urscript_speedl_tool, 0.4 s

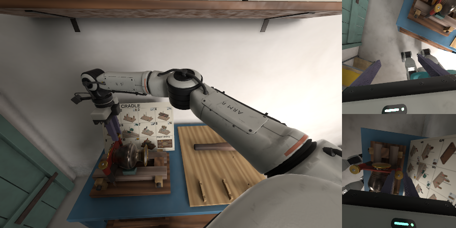R -251 383 374, 0 100 0, -3 0 100, 29. L -318 251 -21, 0 100 0, 84 0 55, 128. Base. Head -33 35. Camera 599, 0 58 82, 100 0 0

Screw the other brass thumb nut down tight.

speedl(in_tool([0.000, 0.001, 0.003, 0.00, 0.00, 2.00]), a=5) # right
rq_move(253) # right
speedl(in_tool([0.000, 0.000, 0.000, 0.00, 0.00, 0.00]), a=5) # left
rq_move(0) # left
set_base([0.000, 0.000, 0.000])
set_head([0.00, 0.00])
